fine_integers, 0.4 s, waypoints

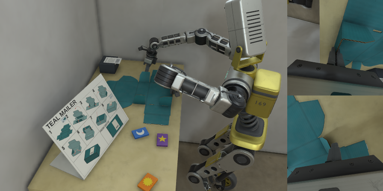R 631 -182 58, 21 6 -98, 13 -99 -3, 0. L 390 -33 61, 18 -39 -90, 94 33 5, 2. Base. Camera 22 1106 960, 35 -71 -62, -90 -44 0
63065,-18212,5756,-30757,-1948,-3291,0,39039,-3317,6128,15995,22218,-2968,240,0,0,0

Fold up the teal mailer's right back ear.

61265,-11824,5250,-29508,-4650,-2832,0,39093,-3342,4235,15977,22417,-3122,261,-3,11,3
